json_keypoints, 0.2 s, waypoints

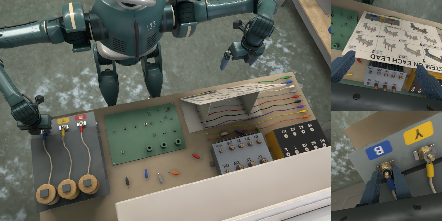R 338 -434 911, 0 0 -100, 17 99 0, 24. L 330 349 1182, 0 0 -100, 0 100 0, 110. Base. Camera 763 -141 1987, -35 20 -92, 25 96 11
{"right": {"points": [338.9, -434.1, 1031.0, 334.7, -455.3, 910.9, 342.2, -412.1, 911.1]}, "left": {"points": [329.6, 349.3, 1301.6, 329.6, 414.2, 1181.5, 329.8, 284.2, 1181.6]}, "base": [0.0, 0.0, 0.000]}

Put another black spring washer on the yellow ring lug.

{"right": {"points": [340.1, -433.5, 1044.0, 335.0, -454.4, 923.9, 342.6, -411.2, 924.1]}, "left": {"points": [330.0, 348.5, 1301.9, 329.9, 413.4, 1181.8, 330.1, 283.4, 1181.9]}, "base": [-0.3, 0.0, 0.000]}
